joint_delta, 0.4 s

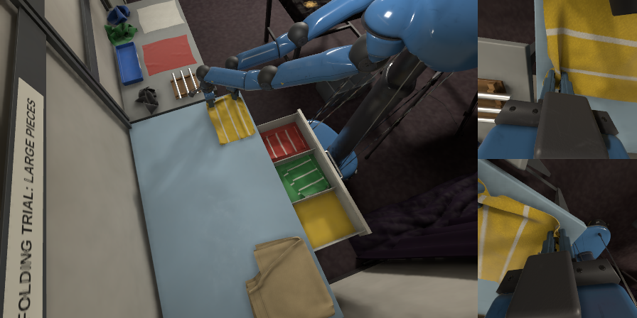R joints -35 54 26 1 -79 40, 584 142 814, -1 1 -100, -10 -100 -1, 12. L joints 2 50 33 0 -83 -143, 691 237 814, 1 0 -100, -63 78 0, 14. Torso joints 654. Base. Camera 209 892 1826, 19 -36 -91, -92 -38 -4

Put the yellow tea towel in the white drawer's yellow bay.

R503541410498546498499 L501492510501496499498 B500500500
